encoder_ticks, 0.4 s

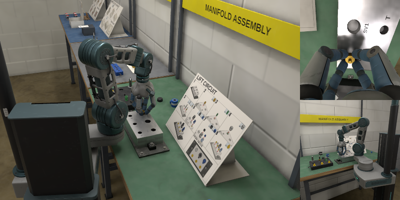R joints 84 -44 -18 136 0 62 -107, 247 -307 984, 0 0 -100, 39 92 0, 20, tips 0 -19 158, 19 0 158, 0 20 158, -20 0 158. Torso joints 577. Base. Camera -922 -248 1701, 87 -7 -49, -7 -100 1
3004,1547,1842,3599,2047,2753,830,20,0,-19,158,19,0,158,0,20,158,-20,0,158,577,0,0,2048

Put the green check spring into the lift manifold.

3004,1548,1842,3599,2046,2753,829,33,0,-27,158,26,0,158,0,26,158,-26,0,158,577,0,0,2048
